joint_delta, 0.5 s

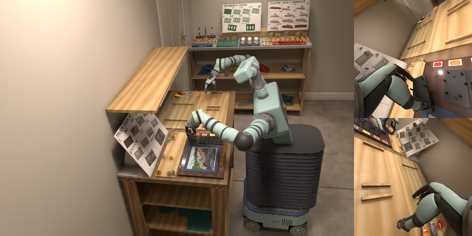R joints 104 100 -53 127 126 -79 46, 482 -219 110, 0 0 -100, 82 58 0, 42, tips 13 2 105, 12 76 106, 5 37 62. L joints 110 102 -74 115 128 -67 18, 538 282 72, 1 0 -100, -77 63 0, 34, tips 12 -7 104, 12 -70 105, 6 -37 58. Torso joints 87. Base. Camera 222 1670 1085, 23 -82 -53, -97 -21 -10

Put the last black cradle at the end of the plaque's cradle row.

R501501501500502499501499t500500500i500500500m500500500 L513456461468656483223485t500496500i500504500m500500501
